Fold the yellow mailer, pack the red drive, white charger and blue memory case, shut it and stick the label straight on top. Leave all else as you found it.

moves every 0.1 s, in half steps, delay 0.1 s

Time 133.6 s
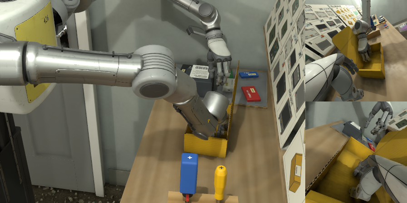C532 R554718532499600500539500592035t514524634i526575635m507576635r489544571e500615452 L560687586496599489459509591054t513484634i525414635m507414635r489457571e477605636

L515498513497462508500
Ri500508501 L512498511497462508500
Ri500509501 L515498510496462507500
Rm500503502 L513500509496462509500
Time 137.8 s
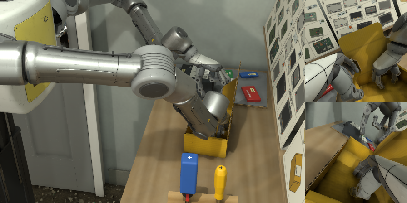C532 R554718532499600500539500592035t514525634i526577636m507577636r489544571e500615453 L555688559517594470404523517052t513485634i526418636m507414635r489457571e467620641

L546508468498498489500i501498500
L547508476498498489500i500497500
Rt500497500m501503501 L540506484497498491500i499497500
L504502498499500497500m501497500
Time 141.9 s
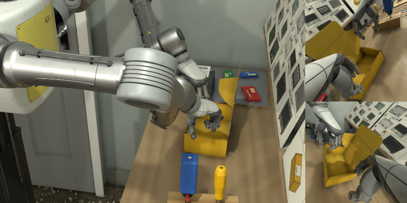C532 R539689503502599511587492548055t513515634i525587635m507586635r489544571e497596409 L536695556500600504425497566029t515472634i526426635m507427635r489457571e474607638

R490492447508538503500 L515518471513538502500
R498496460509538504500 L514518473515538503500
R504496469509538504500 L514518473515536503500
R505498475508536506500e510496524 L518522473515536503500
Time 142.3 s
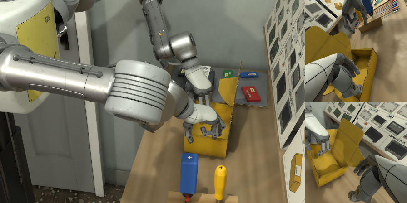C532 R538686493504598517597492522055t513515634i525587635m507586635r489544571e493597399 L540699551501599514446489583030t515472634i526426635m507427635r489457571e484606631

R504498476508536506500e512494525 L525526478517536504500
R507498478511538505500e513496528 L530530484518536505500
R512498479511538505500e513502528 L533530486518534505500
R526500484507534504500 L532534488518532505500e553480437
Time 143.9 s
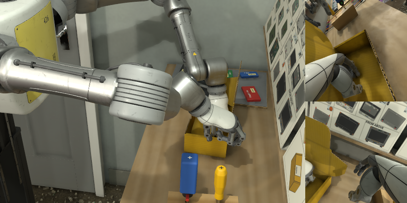C532 R552685489507597525597500475055t513515634i525587635m507586635r489544571e495600403 L555718545507594532489469594025t515472634i525434633m507429634r489457571e509607603

Li501484504m501494502
Li501482504
R503504499 Li501481504
Li502480504m500494502
R503502499 Li502479504m500494502
R502502497 L496522507504498501500i502478504m500494503
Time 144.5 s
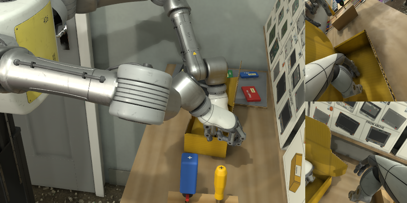C532 R552685489507597525597500475055t513515634i525587635m507586635r489544571e495600403 L555717545507594532489469594026t515472634i525433633m507428634r489457571e509607603

Li502476504m500494503
R501504498 Li502476504m500494503
R504504505e514490536 L496524507i502475504
R507506514e517490546 Li502475504m500494503
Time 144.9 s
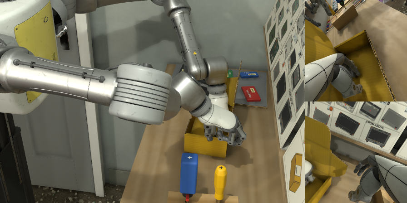C532 R552685489507597525597500475055t513515634i525587635m507586635r489544571e495600403 L555717545506594532488468594027t515472634i525432634m507427635r489457571e509607603

R510506528500502500500 Li502474503
R510506543 Li502473503m500494502
R505502549498502499500 Li502472502
R495504547498502499500 Li502471502
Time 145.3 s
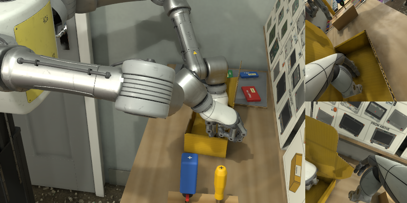C532 R554686496507597525597500474055t513515634i525587635m507586635r489544571e497601409 L555717545506594532489468594027t515472634i525432635m507426636r489457571e509607603

R476504535499502497500e517496557 Li502470502
R458504522499502494500e513496545 Li502470502
R449504521498502492500e513502545 Li502469502
R449508526497502491500e513508555
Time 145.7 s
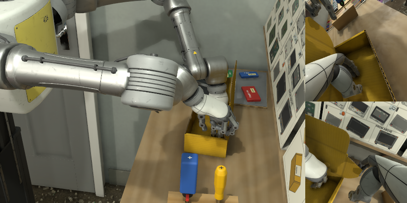C532 R548686503510597524596497473055t513515634i525587635m507586635r489544571e499601415 L555717545506594532489468594028t515472634i525431634m507426635r489457571e509607603

R459508540497502491500i501497500 Li503468502
R467508552496502488500
R481508560496502488500i501494500 Li503467502m500495502
R495508562496502488500e510512599
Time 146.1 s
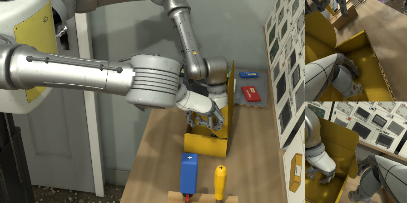C532 R541687511518596521595489471056t513516634i525589635m507586635r489544571e501605422 L555717545506594532489468594028t515472634i525431634m507426635r489457571e509607603

R513506559496502488500i501495500e507510597 Li503466501
R527506552496502488500e504512594
R542508541498504489500e500514582 Li503465501m500496502
R551506528499504487500
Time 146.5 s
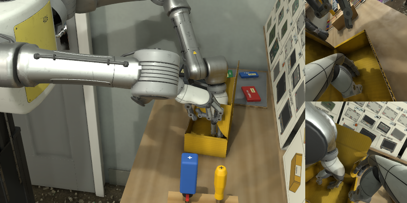C532 R544688523526595518593480469053t513516634i526583635m507586635r489544571e502608436 L555717546506594532489468594029t515472634i525429634m507425635r489457571e509607603

R553508511498502489500i501501500
R553506500498502489500i501502500 Lm500497502
R552506491498502489500i500503500e498508539
R546506490498502489500e498504539 Lm500498502
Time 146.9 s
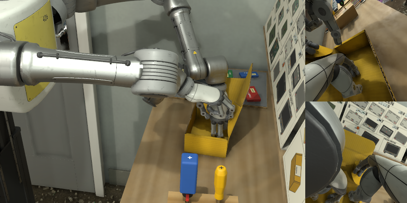C532 R555688525534593516590473467052t513516634i526584635m506584635r489544571e502611443 L556717546506594532489468594029t515472634i525429634m507425635r489457571e509606603

R509502494499500497500i499502500m501503500 Li503465501
R467500502503498507500m501505500
R444500501504496512500
R441500494504496512500m500504500e501490506 Lm500498502
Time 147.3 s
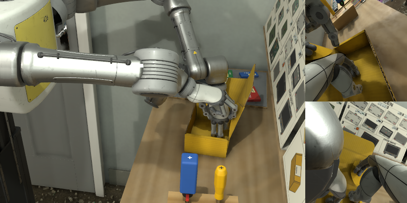C532 R554688525534592517590472467054t513516634i526586635m507586635r489544571e502611443 L556717546506594532489468594029t515473634i525429634m507425635r489457571e509606603

R446500483503496514500m500502500e502484504
R455500474501496513500m499499500
R462502467502496511500
R470502463502498511500
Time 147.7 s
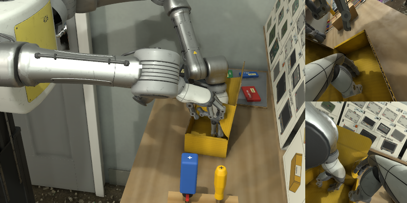C532 R544687522526595519593480469055t513516634i525586635m507588635r489544571e502608438 L556717546506594532489468594029t515473634i525429634m507426636r489457571e509606603

R478502458502498511500e500482483
R483500457500498510500
R474496453498498511500 L494516501m500498501
R462494450495498511500 L494504501
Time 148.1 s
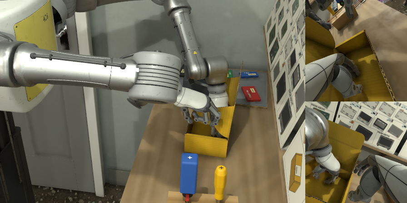C532 R539687514520596521595487470054t513516634i525586635m506587635r489544571e501606428 L556717546506594533489468594029t515473634i525429634m507426636r489457571e509606603

R461492457494498508500e500474493 L496492499
R469494467496498507500e501476506 L494484498m500501499e497482512
R481498482e503486517 L492488497i502481500m500502499e497486508
R491498492e506490523 Li501492500
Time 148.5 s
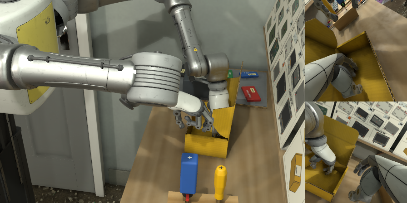C532 R532685506514597518596491472054t513516634i525586635m506587635r489544571e500603421 L556714546506594533489468594044t515473634i528400636m507425636r489457571e509604604

Re507496529 L492502497i499520501
Li498526500
Li498525499
hold
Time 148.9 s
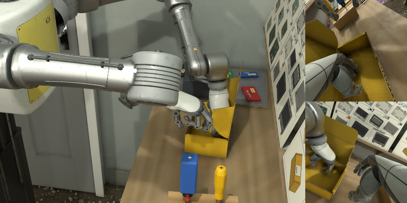C532 R531685506514597518596492472054t513516634i525586635m506587635r489544571e500602420 L556714546506594534488467594034t515473634i527418637m507426636r489457571e509603604

R496502495
hold
hold
hold
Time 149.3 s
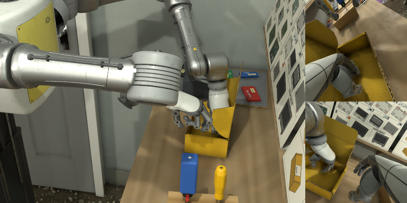C532 R531685506514597518596492472054t513516634i525586635m506587635r489544571e500602420 L556713546506594534488467594030t515472634i526426636m507426636r489457571e509603604

R497502493500494500500 L486490500500502500500t500502501i500498500m500498500
R500502490497488501500 L474476502497500501500t499505500i500494500m500495500
R502502479496478499500 L465466505494490498500t499508500i500491500m500491500
R504502473494468498500e497474486 L458464508489480498500t498510500i500489500m500490500
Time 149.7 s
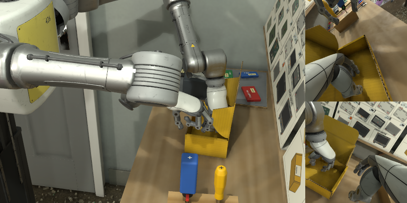C532 R531685505512598517597492478054t513516634i525586635m506587635r489544571e500601419 L553710546506594532488469594036t514475634i526423636m507423636r489457571e507601606

R506502470493462500500e495468482 L456468509488472497500t498511500i500489500m500489500
R507502468493460500500e493468481 L456470509485466497500t498512500i500489500m500489500
R508502467493458500500 L457474510483464496500t498511500i500490500m500490500
R508502467493458500500 L459476511482464495500
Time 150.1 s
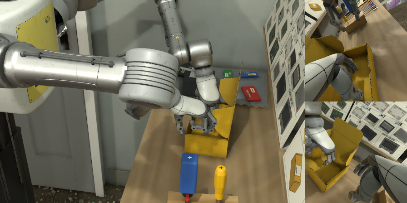C532 R533685499508599515599491505054t513516634i525586635m506587635r489544571e497596410 L545703548503597524467478592063t512489634i526409636m507409636r489457571e498600618

R507500468494458501500 L463478511483464496500
R507502468494460501500 L470482516484464499500
R507500468493462500500e496466502 L475486522484464499500
R507500471493464500500e500462510 L479488524487464498500
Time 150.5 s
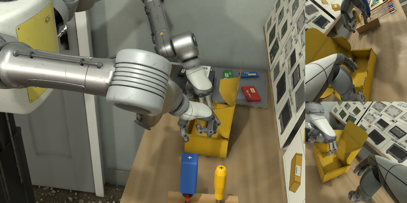C532 R534685493504599511594492534054t513516634i525586635m506587635r489544571e494593401 L539697551501599513444490582073t511494634i526404636m507405636r489457571e487604629

R506500477494472501500e503468517 L480490525487464498500
R503502485499482502500e507476522 L482490527487464498500
R500504490499490502500e509484526 L485492536488464499500
R499500494500496500500e511484529 L494490549491464499500
